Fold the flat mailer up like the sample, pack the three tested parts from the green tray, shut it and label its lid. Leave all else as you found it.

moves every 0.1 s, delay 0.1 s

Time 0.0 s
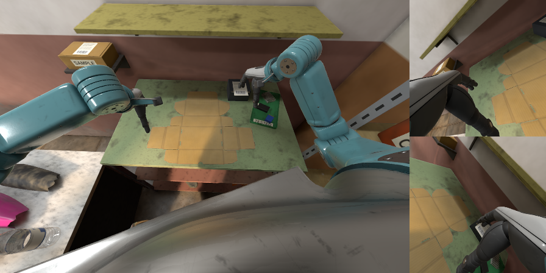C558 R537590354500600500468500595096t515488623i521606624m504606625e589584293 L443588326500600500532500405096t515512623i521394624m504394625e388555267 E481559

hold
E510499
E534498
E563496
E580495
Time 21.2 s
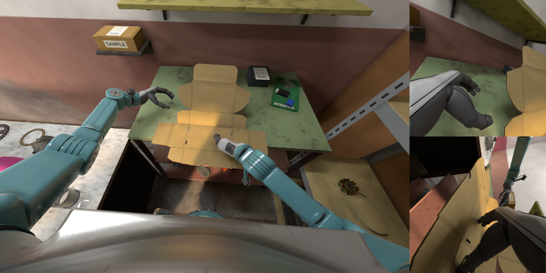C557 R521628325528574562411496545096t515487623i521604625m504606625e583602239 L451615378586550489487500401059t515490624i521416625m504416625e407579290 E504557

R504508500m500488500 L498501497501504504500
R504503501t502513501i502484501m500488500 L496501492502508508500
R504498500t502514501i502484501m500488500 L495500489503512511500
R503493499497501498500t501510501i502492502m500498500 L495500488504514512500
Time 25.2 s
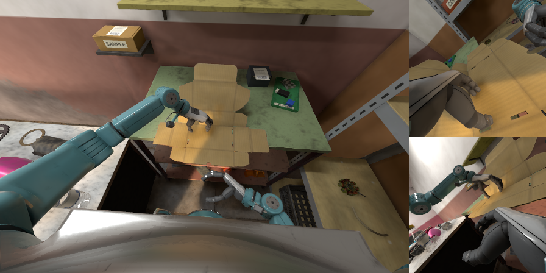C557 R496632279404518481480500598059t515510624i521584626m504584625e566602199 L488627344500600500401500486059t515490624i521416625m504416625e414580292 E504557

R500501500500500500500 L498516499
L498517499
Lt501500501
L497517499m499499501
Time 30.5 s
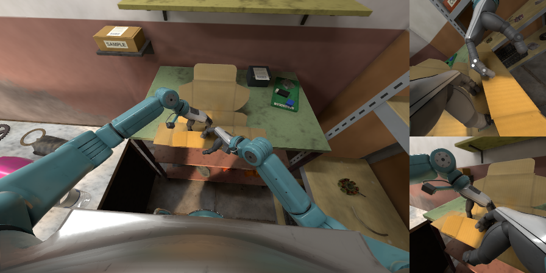C557 R494619320429570497493498600059t515510624i521584626m507584625e573605242 L488627345500600501401501484060t515490624i521416625m504416625e414581292 E504557

Lm500497501
R503512502m493507501
hold
Rm492506501
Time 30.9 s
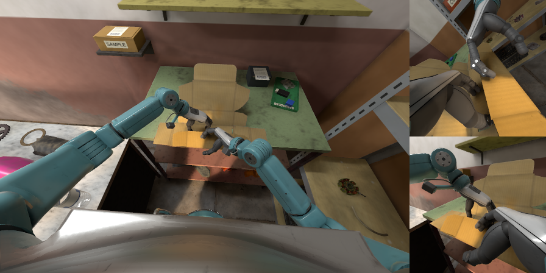C557 R494620320429570498493496600060t515510624i521584626m507585625e573605241 L487628345500600501401501484060t515490624i521416625m504416625e414581292 E504557

hold
Rm491505501e491503496
Rm492505501e481506491
Rm492505500e475506488 Lt500499501
Rm492505500e478505490
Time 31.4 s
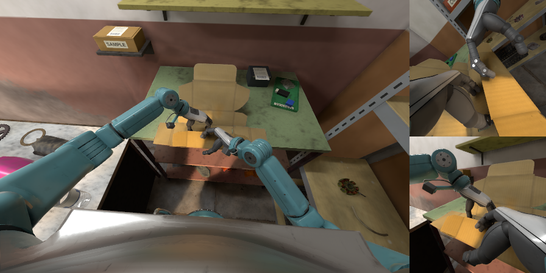C557 R494620321429570498493496600060t515510624i521584626m506585626e569606239 L488627345501600501401501484059t515490624i521416625m504416625e414581292 E504557

Rm491505500
hold
Rm491504500
Rm490504500
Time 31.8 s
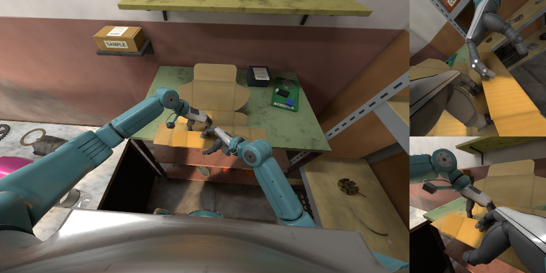C557 R494620320428570498493495600060t515510624i521584626m505585625e564608236 L488627345500600501401500484059t515490625i521416625m504416625e414581293 E504557

hold
Rm491503500 Lt501500500
Li499502500m501498501
hold
R505513502
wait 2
Lt501500501
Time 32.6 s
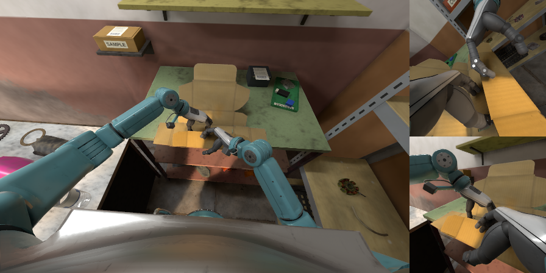C557 R494619320429570498493495600059t515510624i521584626m504583625e564608236 L488627345500600501401500484059t515490625i521417625m504416625e414581293 E504557

Li500501501
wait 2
Lt501501500i501500500
R504511502e503499502
R504508499m493505500e508498503
R504501494495500500500e513498502 Lm500499501
R504497487495498503500 Lt500501500i501499500
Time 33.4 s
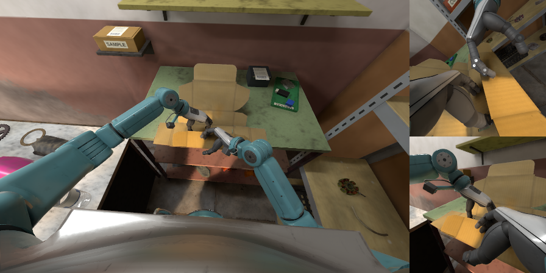C557 R494619320429570498493496600059t515510624i521584626m502583625e566607237 L488627345501600501401501484059t515490624i521417626m505415626e414581292 E504557

R505498479496497506500
R507503472497497508500m499502500
R509507469497499508500m501500500 Li501497499m499498500
R514509470498501507500m502500500
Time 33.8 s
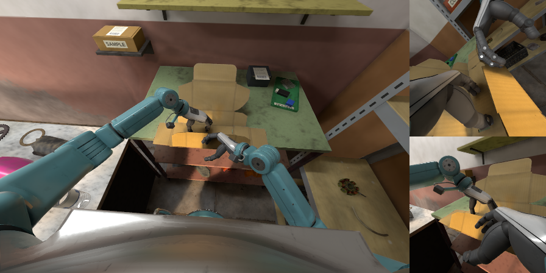C557 R497618309424564493490499599061t515510624i521584626m498587625e574606227 L488627345501600501401501484059t516491624i521418626m505416626e414581292 E504557

R522510475499505505500m503499500 Lt500499501
R533508481499507503500m503498500 Lm499498501
R542505485499508502500m504497500 Li499499501
R549503489499507501500 Li499500501
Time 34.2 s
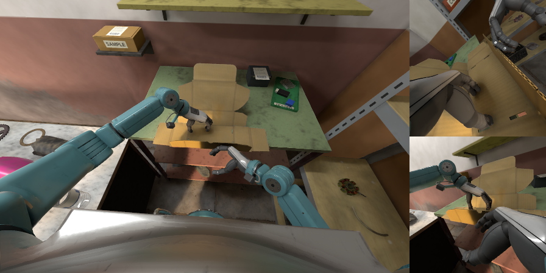C557 R505621300420559497496500600061t515510624i521584626m501587625e581602214 L488627344500600501401500484060t515491624i522415625m504416625e414580292 E504557

R552501491500507500500m502498500
R552500494500506500500m501499500 Li499501500
R552499498500505500500
R551498504499504500500 Lt500499500i500502500m500500501
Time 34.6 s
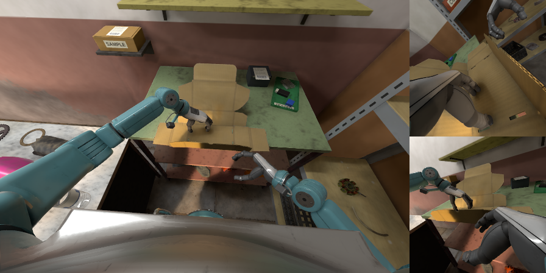C557 R530621295419559506507500600059t515510624i521584626m504584625e602586204 L488627344500600501401500484060t515490625i521415625m504416625e414580292 E504557

R548497510499503500500 Lt501494500i500504500m500502500
R540498520500503500500 Lt501491499i500506500m500503500
R529500534500505500500
R519501545500506501500 Lt501492500i500505500
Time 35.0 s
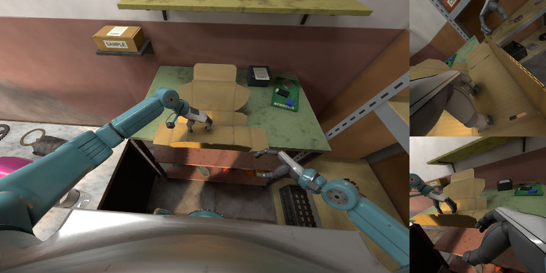C557 R547620299420559510512500599059t515510624i521584626m504584625e613575208 L488627344500600501401500484060t515491624i521416625m504416625e414580292 E504557

R513502550500506501500 Lt501494500i500504500m500502500
R512503551500506501500 Lt500495500i500503500m500501500
R511503550500506500500 Lt500496500i500502500
R509502542500505500500
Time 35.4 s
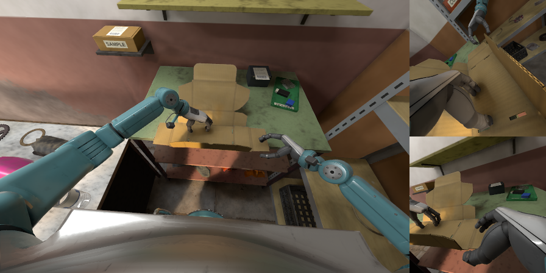C557 R555620322420557517521500598059t515510624i521584626m504584625e609584224 L488627344501600501401501484060t515491624i521416625m504417625e414581292 E504557

R506502527 Lt500497500
R503502514 Li500501500
R501502506500501500500 Lm500500501
Lt500498501
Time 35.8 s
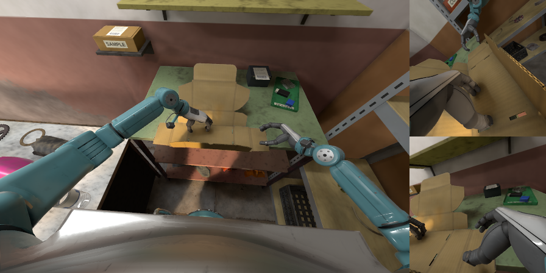C557 R557620332420557520524500597059t515510624i521584626m504584625e607587229 L488627344501600501401501484060t515491624i521416625m504417625e414581292 E504557

hold
hold
R500501501
hold
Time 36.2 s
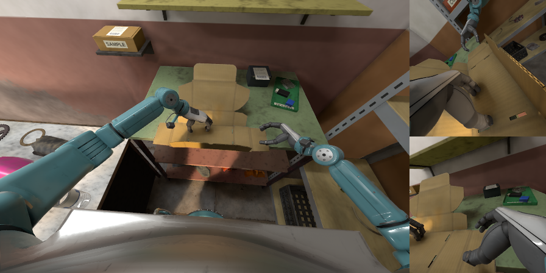C557 R557620332420557520525500597059t515510624i521584626m504584625e607587229 L488627344500600501401500484060t515491624i522416625m504417625e414580292 E504557

R500502501
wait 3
L496517498
L496515498
L496511498
L496506498
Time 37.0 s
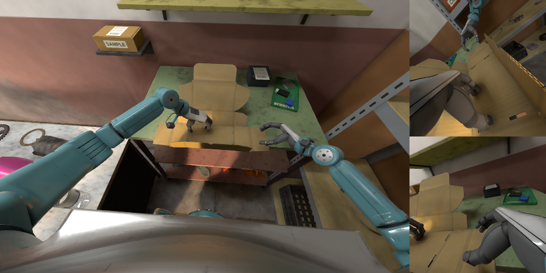C557 R557621332420557520525500597059t515510624i521584626m504584625e607587229 L487627344500600501401500484060t515491624i521416625m504416625e414580292 E504557

L498500497
L501495496498502500500
L508493490496505500500t500501500i500499500
L514495483494508500500
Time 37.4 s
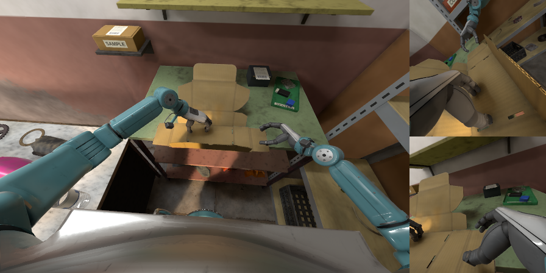C557 R557621332420557520525500597059t515510624i521584626m504584625e607587228 L487626343500600499401500485058t515489625i521417625m504416626e413580291 E504557

L518500478492509500500
L520502477492510500500
L521502476492511499500
L520502476492510499500
